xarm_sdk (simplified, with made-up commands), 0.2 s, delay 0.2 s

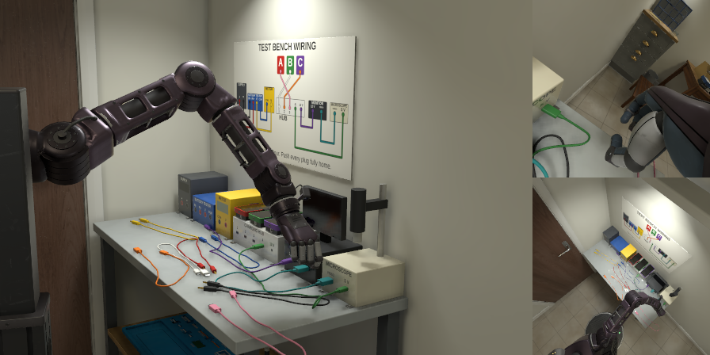R 27 -633 101, 2 -9 -100, -96 -27 0, 10, tips 15 24 90, 15 55 91, 5 36 63, -9 34 55, -18 33 50. Base. Camera -1121 -243 523, 95 -25 -19, -25 -97 0
arm.set_servo_cartesian([27.1, -633.3, 100.6, -180.0, -5.1, -74.3])
arm.set_gripper_position(101)
arm.move_thumb(14.9, 23.6, 90.5)
arm.move_index(14.7, 55.3, 91.2)
arm.move_middle(5.4, 36.3, 62.6)
arm.move_ring(-8.5, 33.7, 55.4)
arm.move_little(-17.9, 32.8, 50.1)
base.move(0.0, 0.0, 0.0)

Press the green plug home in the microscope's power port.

arm.set_servo_cartesian([41.2, -689.7, 59.9, -180.0, -5.0, -73.8])
arm.set_gripper_position(109)
arm.move_thumb(14.9, 23.1, 90.6)
arm.move_index(14.6, 55.7, 91.3)
arm.move_middle(5.4, 36.4, 62.8)
arm.move_ring(-8.5, 33.7, 55.5)
arm.move_little(-17.6, 32.9, 49.6)
base.move(0.2, 0.1, 0.0)
